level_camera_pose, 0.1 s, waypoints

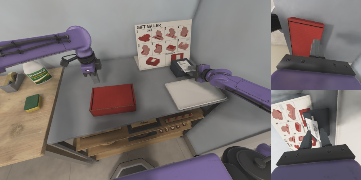R 356 462 539, -21 48 85, 12 88 -47, 31. L -197 395 381, 1 100 0, -14 0 99, 0. Base. Head -12 51. Camera 548, 0 78 63, 100 0 0
R589616385479548585512588453031 L451599345501600500486500599000 B500500500 E500500

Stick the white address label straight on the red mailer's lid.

R589616385479548585512588453000 E501500
